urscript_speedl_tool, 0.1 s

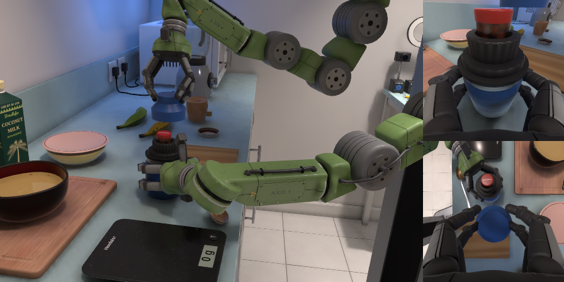R -96 230 939, -5 89 -45, -99 0 12, 41, tips 18 -29 146, 18 29 146, -18 34 147, -18 -33 147. L -94 386 843, -45 28 85, 88 1 47, 73, tips 18 44 146, 18 -45 147, -18 -48 147, -18 46 147. Base. Camera 437, 1 34 94, 100 -4 0

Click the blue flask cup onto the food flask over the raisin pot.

speedl(in_tool([0.238, -0.034, -0.001, 0.17, -0.02, -0.30]), a=5) # right
rq_move(170) # right
set_thumb([0.000, 0.000, 0.000]) # right
set_index([0.000, 0.000, 0.000]) # right
set_middle([0.000, -0.011, -0.001]) # right
set_ring([0.000, 0.011, -0.001]) # right
speedl(in_tool([0.000, 0.000, 0.000, 0.00, 0.00, 0.00]), a=5) # left
rq_move(138) # left
set_thumb([0.000, 0.000, 0.000]) # left
set_index([0.000, 0.000, 0.000]) # left
set_middle([0.000, 0.000, 0.000]) # left
set_ring([0.000, 0.000, 0.000]) # left
set_base([0.000, 0.000, 0.00])
